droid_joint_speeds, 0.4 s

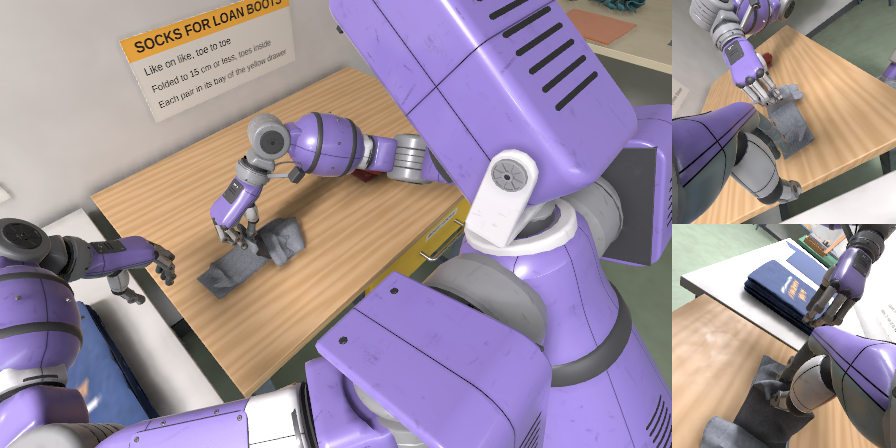R joints 93 7 -56 81 73 -77 -26, 515 124 904, 0 2 -100, 6 100 2, 0, tips 16 35 125, 21 50 126, 4 50 126, -13 47 122. L joints 102 60 -63 77 114 -86 -71, 525 305 927, 0 0 -100, -7 100 0, 38, tips 15 -20 125, 21 -73 125, 4 -73 125, -12 -74 121. Torso joints 371. Base. Camera 45 300 1477, 49 -44 -75, -70 -71 -3

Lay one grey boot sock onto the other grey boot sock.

[0.01, -0.35, -0.08, -0.75, 0.08, 0.10, -0.64, 1.00, -0.002, -0.013, 0.003, 0.001, 0.015, 0.008, -0.001, 0.012, 0.002, 0.000, 0.011, 0.000, 0.00, 0.00, 0.00, 0.01, 0.00, 0.00, 0.00, 0.61, 0.000, 0.000, 0.000, 0.000, 0.000, 0.000, 0.000, 0.000, 0.000, 0.000, 0.000, 0.000, 0.000, 0.000, 0.000, 0.000]
